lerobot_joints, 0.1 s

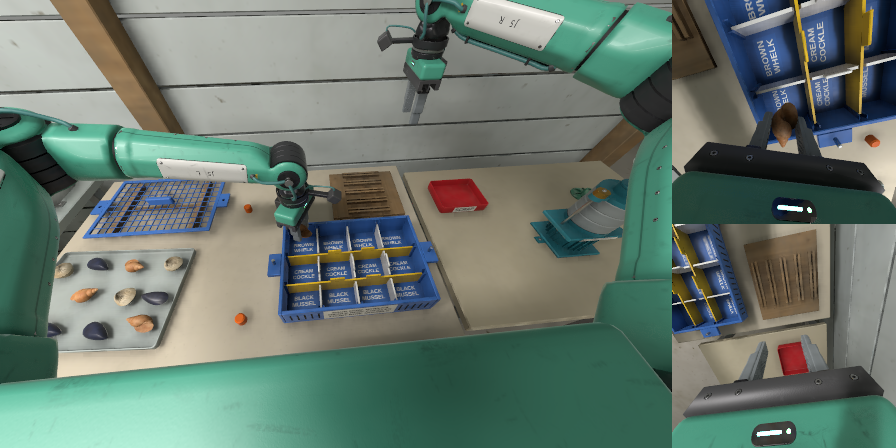R joints 111 37 -100 78 -75 95 -49, 677 -246 303, 1 0 -100, 100 1 1, 50. L joints 97 26 -104 113 -89 77 -29, 484 53 99, 0 1 -100, -91 41 0, 34. Torso joints 592. Base. Camera 128 -7 577, 61 -6 -79, -9 -100 0
{"right_j1.pos": 110.9, "right_j2.pos": 36.7, "right_j3.pos": -100.0, "right_j4.pos": 78.3, "right_j5.pos": -74.7, "right_j6.pos": 95.4, "right_j7.pos": -49.4, "right_grip.pos": 45, "left_j1.pos": 96.6, "left_j2.pos": 26.5, "left_j3.pos": -104.5, "left_j4.pos": 113.1, "left_j5.pos": -89.2, "left_j6.pos": 77.4, "left_j7.pos": -28.6, "left_grip.pos": 31, "t1.pos": 591.6, "forward.pos": 0.0, "left.pos": 0.0, "turn_left.pos": 0.0}

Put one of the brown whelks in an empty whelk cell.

{"right_j1.pos": 110.9, "right_j2.pos": 36.7, "right_j3.pos": -100.0, "right_j4.pos": 78.3, "right_j5.pos": -74.7, "right_j6.pos": 95.4, "right_j7.pos": -49.4, "right_grip.pos": 45, "left_j1.pos": 96.3, "left_j2.pos": 26.5, "left_j3.pos": -104.7, "left_j4.pos": 113.1, "left_j5.pos": -89.6, "left_j6.pos": 77.2, "left_j7.pos": -28.6, "left_grip.pos": 26, "t1.pos": 591.6, "forward.pos": 0.1, "left.pos": 0.0, "turn_left.pos": 0.0}
